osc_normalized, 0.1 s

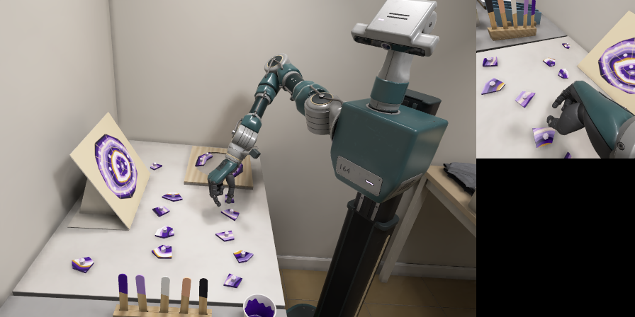R 276 -317 879, -5 25 -97, 99 -15 -9, 9, tips 15 30 124, 15 64 126, 7 44 74, -10 40 66, -22 39 59. Base. Camera 805 391 1512, -55 -69 -47, -81 58 10

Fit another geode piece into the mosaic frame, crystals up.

[0.054, 0.122, -0.017, 0.036, -0.035, 0.123, 0.81, 0.000, 0.000, 0.000, 0.000, 0.000, 0.000, 0.000, 0.000, 0.000, 0.000, 0.000, 0.000, 0.000, 0.000, 0.000, 0.000, 0.000, 0.000]
